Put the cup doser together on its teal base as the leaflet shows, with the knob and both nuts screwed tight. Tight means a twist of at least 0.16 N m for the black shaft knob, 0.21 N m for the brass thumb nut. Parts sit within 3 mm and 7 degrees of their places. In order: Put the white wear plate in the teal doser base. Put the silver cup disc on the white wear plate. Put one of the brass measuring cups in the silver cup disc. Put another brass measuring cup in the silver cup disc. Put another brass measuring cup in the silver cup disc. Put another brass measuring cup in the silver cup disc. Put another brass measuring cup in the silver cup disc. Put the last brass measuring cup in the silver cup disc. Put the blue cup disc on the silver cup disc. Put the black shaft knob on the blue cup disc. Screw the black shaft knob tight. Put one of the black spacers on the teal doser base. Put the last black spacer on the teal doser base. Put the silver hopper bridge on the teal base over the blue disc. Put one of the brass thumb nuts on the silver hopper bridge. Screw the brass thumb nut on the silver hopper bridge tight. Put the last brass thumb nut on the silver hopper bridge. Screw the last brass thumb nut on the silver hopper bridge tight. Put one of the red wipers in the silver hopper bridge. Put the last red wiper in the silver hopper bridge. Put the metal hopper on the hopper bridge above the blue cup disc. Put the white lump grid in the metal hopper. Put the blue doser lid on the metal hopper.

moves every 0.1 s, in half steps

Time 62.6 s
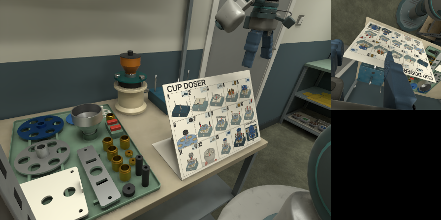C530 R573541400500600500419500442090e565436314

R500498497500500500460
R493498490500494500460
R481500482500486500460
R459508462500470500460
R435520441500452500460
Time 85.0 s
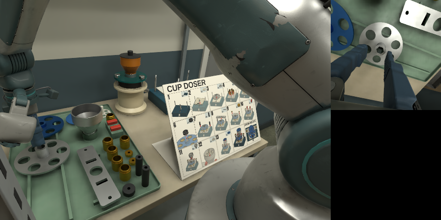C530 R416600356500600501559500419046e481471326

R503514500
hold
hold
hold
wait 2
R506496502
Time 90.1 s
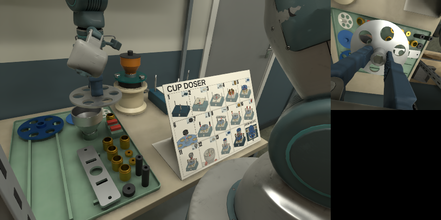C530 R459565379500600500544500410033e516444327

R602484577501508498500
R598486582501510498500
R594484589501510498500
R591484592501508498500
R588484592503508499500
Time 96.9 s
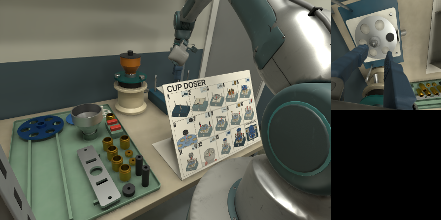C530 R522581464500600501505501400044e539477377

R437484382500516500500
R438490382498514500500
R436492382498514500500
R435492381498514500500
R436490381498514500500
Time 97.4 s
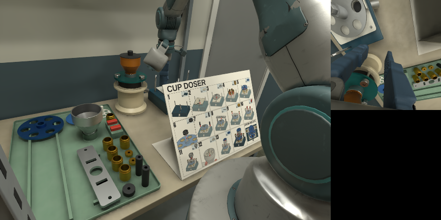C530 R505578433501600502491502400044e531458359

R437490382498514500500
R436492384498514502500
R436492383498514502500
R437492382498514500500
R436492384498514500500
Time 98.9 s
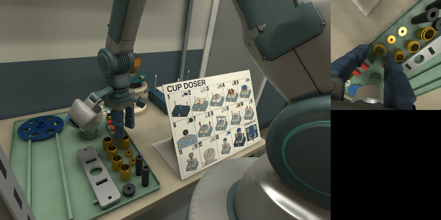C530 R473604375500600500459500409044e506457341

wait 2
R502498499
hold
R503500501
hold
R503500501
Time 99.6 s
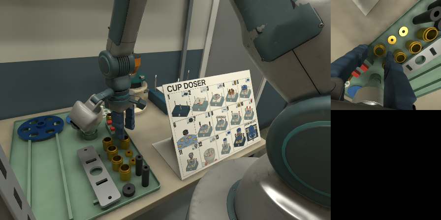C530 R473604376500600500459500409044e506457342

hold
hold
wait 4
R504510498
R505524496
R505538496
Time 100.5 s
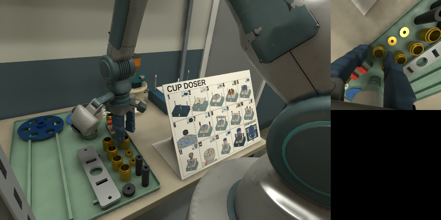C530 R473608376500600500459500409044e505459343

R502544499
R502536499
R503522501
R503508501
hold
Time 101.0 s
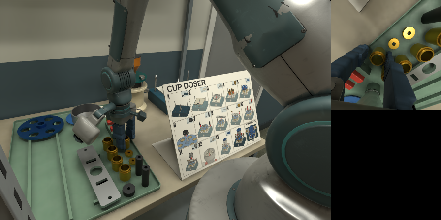C530 R473615376500600500459500409044e501464347

hold
R502496499500500500460
R502498499500500500460
R500498500500500500460
hold
R501496497500500500490
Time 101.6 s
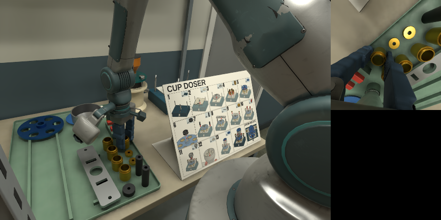C530 R473615376500600500459500409034e501465347

R501496497501500502490
R502494499501500502490
R503482501500500500500
R502468499
R502450499
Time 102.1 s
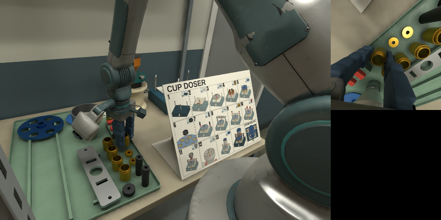C530 R473610376500600500459500409034e504461344

R504442498
R504450498
R502468499
R500484500
hold
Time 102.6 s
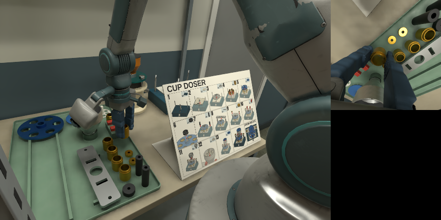C530 R473603376500600500459500409034e507456341

hold
hold
R504480498
R502460499
R502426499
R505404506
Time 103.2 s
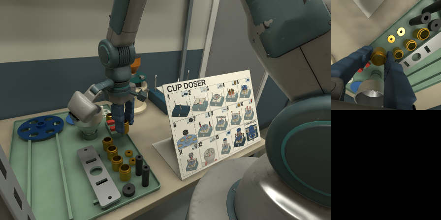C530 R473595376500600500459500409034e511451338

R516404536500498500500
R527424571
R536462602
R544492614
R551508615502498499500
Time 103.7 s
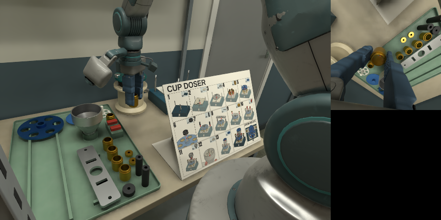C530 R480580395500600499460499408034e520449341

R557508613
R562508610
R567508608
R570510607
R573510603
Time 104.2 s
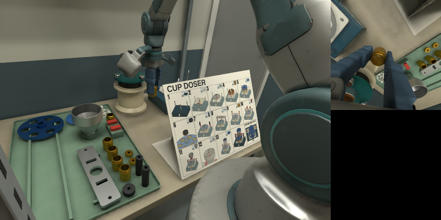C530 R496583425499600499461499408034e527458358

R578510599502498499500
R581508596
R587508591
R589508586
R591508581
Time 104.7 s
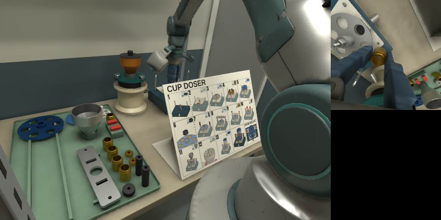C530 R518586450499600499461499408034e537470372

R585510572503498497500
R561524552
R534536529
R513536510502500499500
R504524498
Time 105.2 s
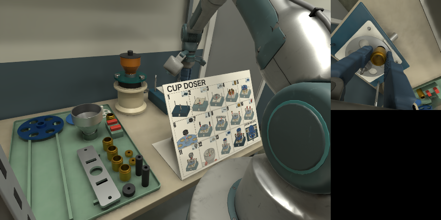C530 R532594462500600499462500407034e544481380

R498510496
R498500496
hold
hold
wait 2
R498496494
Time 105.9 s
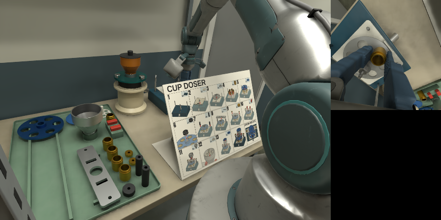C530 R532596462500600500462500407034e544482381

hold
R498494496
hold
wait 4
R498504496
R497510497
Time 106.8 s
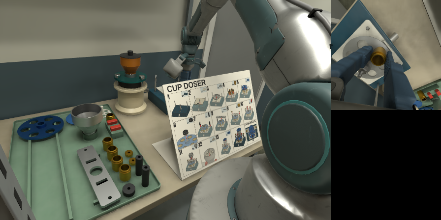C530 R532596462500600500462500407034e544482381

R497514499
R499510498
hold
hold
R499498498500500500514
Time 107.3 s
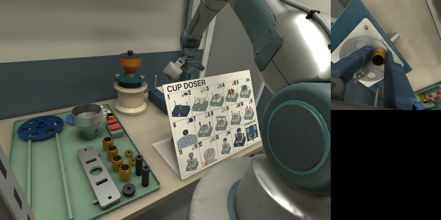C530 R532599462500600500462500407034e543484382

R499498498500500500508
hold
hold
hold
hold
R500480496
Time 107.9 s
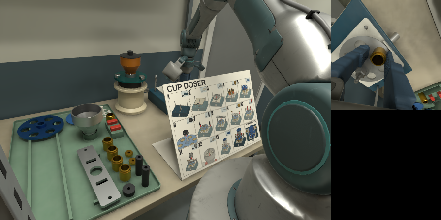C530 R532599462500600500462500407042e543484382

R497460493
R488438481
R475434465500500500505
R450456436500502500500
R429486410
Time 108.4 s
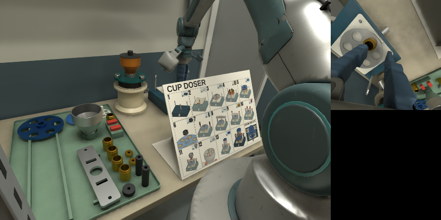C530 R522587450500600500461500408047e539469372

R419504397
R418504396500500500497
R418504395
R418502395
R418504395498502501500
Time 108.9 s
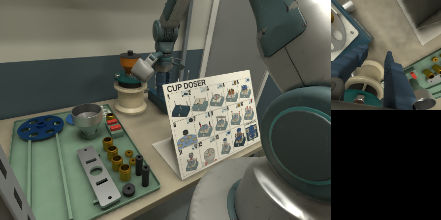C530 R500589423501600501461501408044e527459358

R418504395
R419504395
R419504395
R420504397
R418504398
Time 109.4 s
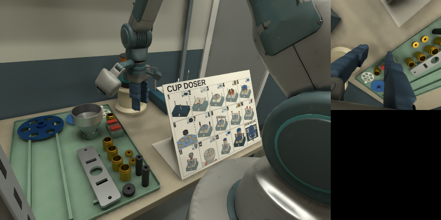C530 R478590396501600501460501408044e516454346

R420504397498502501500
R420504397
R420504399
R427508407499500503500
R452530438
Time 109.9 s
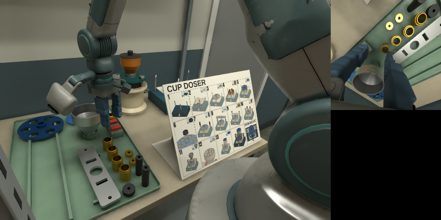C530 R460594372501600501459502409044e504454335

R478552470
R494550492
R501530497
R502512499
hold
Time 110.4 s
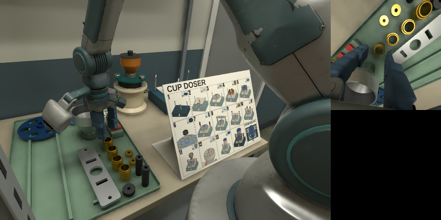C530 R458602371500600500459500409044e500459337

hold
hold
hold
hold
R505498502
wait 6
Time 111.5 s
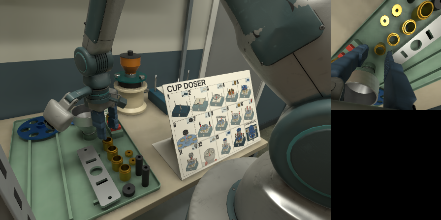C530 R459602372500600500459500409044e500459337

R504510498500502500500
R504524498
R504540498
R502544499
R502536499
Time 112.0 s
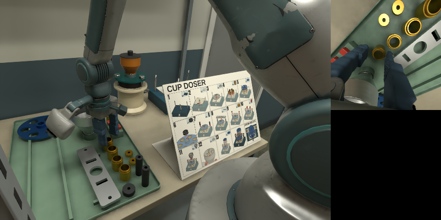C530 R459610372501600500459500409044e497464340

R503522501
R503508501
hold
hold
R502498499500500500460
R502498499500500500460
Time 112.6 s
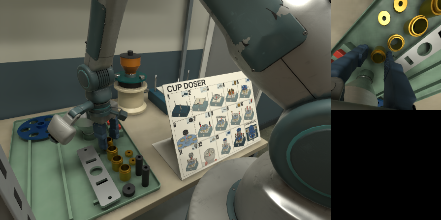C530 R459613372501600500459500409044e495466342

R502498499500500500460
hold
R504498498501500502466
hold
R502490499
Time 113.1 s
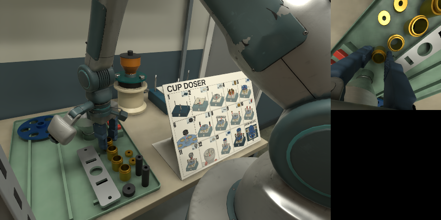C530 R459613372500600501459501409034e495466341

R502476499
R502458499
R502444499
R502444499
R502458499
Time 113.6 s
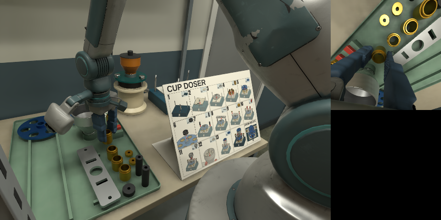C530 R459603372500600501459500409034e500459338

R502476499
R503490501
hold
hold
hold
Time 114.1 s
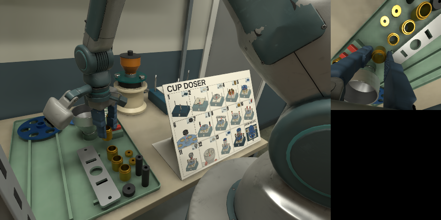C530 R459601372500600500459500409034e501458337

R502480499
R506466504
R528460529
R551464560
R568470584
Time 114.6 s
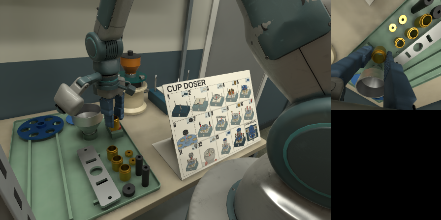C530 R466593380499600500459500409034e507454338

R577476593499500498500
R578476594499496498500
R578476594502494499500
R578476592502490499500
R577476593502484499500
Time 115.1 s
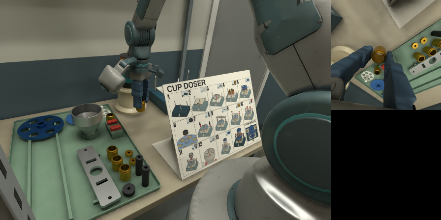C530 R486588405499600499464499407034e520454349

R576476597502480499500
R577478595503476497500
R576478593503474497500
R576478591501472498500
R577478592502472500500
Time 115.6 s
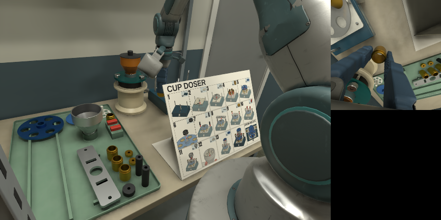C530 R508582433499600499490499401034e533460362

R576476593502472500500
R576476593502472498500
R575476594502470498500
R574478592502472498500
R575478593502472498500
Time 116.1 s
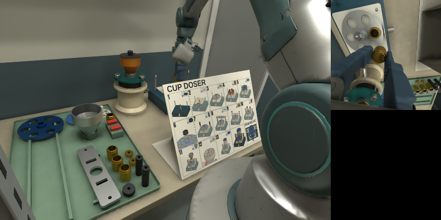C530 R527577456500600499514499401034e541468371

R574478593502472498500
R571486589502470500500
R557522568504470501500
R538560544504470499500
R517574519503474499500
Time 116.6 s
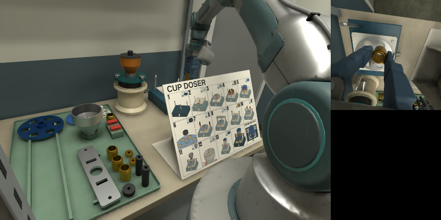C530 R542584474500600499541499409034e549486384

R503566503503482499500
R497546496503492499500
R498526495
R497510496500500500500
hold
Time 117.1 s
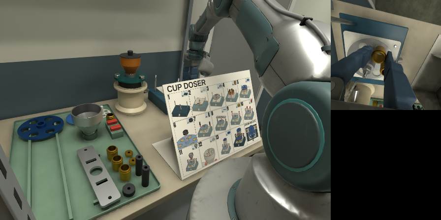C530 R542594475500600500546500411034e549493386

R499496497
hold
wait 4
R496494494
hold
hold
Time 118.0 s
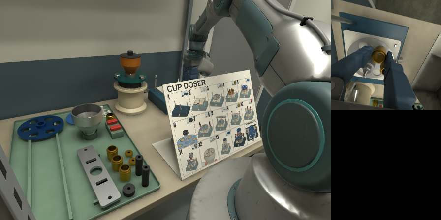C530 R541594474500600500546500411034e548492386

hold
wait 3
R500502496
R500508496502498501500
R499512497
R499508497
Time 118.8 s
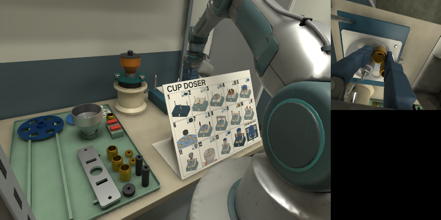C530 R541596474500600500547500412034e548493386

R499504497
hold
hold
R500498496500500500515
R500496496500500500508
hold
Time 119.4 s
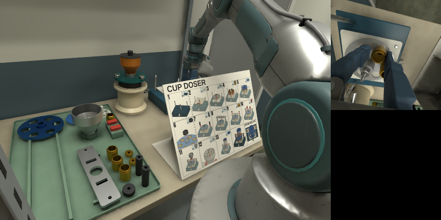C530 R541596474500600500547500412048e548493387

hold
hold
hold
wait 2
R500480496
R500460496500502500500
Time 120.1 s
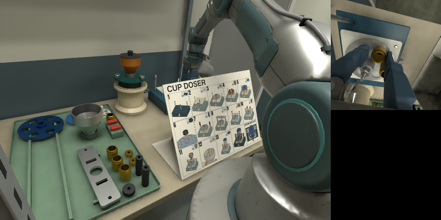C530 R541595474500600500547500412042e549493386

R498428495500514500500
R495412488502530501505
R480426459504548502500
R462458424504560501500
R447488399503564503497
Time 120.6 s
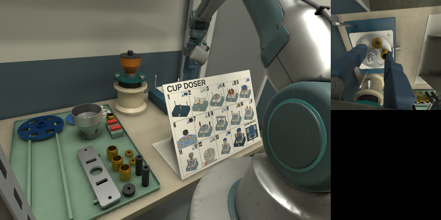C530 R537579466499600503516503401047e547476378

R440504390503564505500
R435512390502564506500
R428512396502562506500
R416512403501562506500
R409512408500564508500
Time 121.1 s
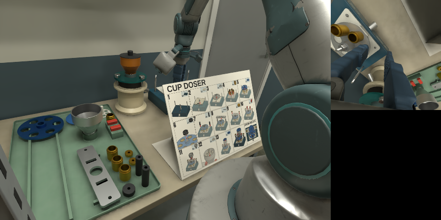C530 R519582439498600507458506409044e538458362

R401512418499564509500
R397512425500560509500
R391514434500556507500
R387514439501550507500
R383514449500538506500
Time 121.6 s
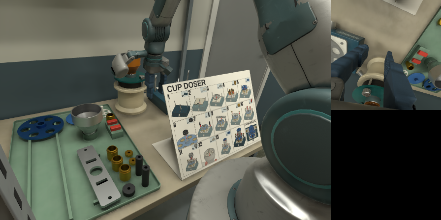C530 R491587421497599510417503444044e524456353

R380512462501528506500
R377512474500516504500
R375512482500508504500
R378512487
R388516492
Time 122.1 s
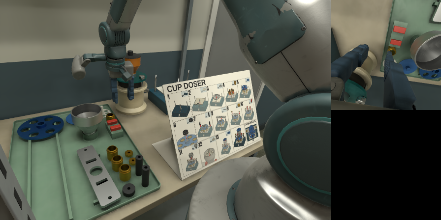C530 R458591414496599511410501457044e507464351

R427536495
R467552499
R494546504
R503528504
R504512502
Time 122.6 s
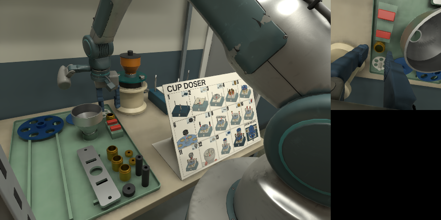C530 R448601414495599511410501457044e499473354

hold
hold
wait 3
R504498500
R506498501
hold
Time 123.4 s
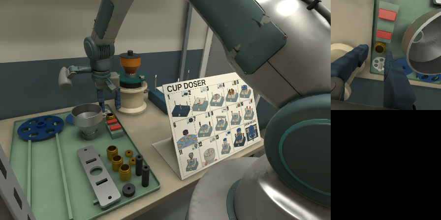C530 R448602414495599511410500457044e499474354

hold
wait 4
R500510500
R500526500
R499540502
R500544504
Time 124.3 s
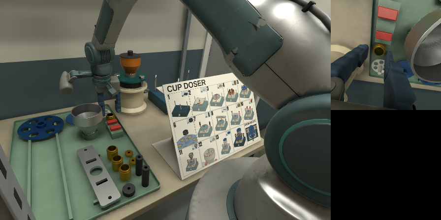C530 R448607415495599511410500457044e498477356

R502536505
R503522504
R502508501
hold
hold
R501498498500500500460
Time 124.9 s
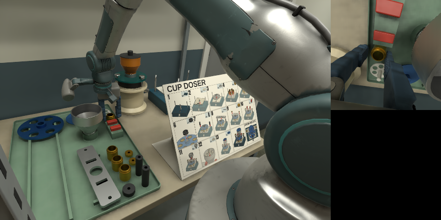C530 R448613416495599511410500457044e496481358

R501498498500500500460
R503498499500500500460
R503496499500500500463
hold
R499486502
